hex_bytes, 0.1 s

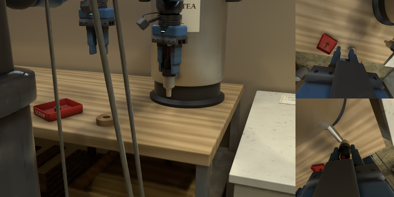R 60 213 982, 0 100 0, 68 0 -74, 39. L -150 168 1036, 0 100 0, 93 0 -37, 28. Base. Camera 357, 0 30 96, 100 1 0

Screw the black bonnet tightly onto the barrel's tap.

80280480380D801A8AFFF800800800800800800B4F800800800
